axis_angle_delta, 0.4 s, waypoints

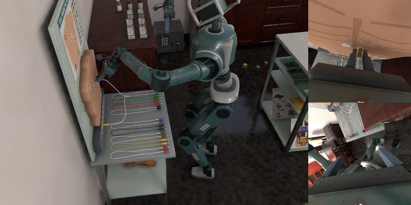R 324 -88 1177, -5 60 -80, 17 -79 -59, 110. L 620 350 1085, 65 22 -73, 34 -94 1, 19. Base. Camera -22 1460 2028, 21 -71 -68, -97 -24 -4

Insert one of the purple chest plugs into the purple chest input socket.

right position: 0.0 0.0 0.0
left position: -3.9 -1.0 2.0; rotation: 0.52 -0.32 0.79 0.3
base: 0.0 0.0 0.0
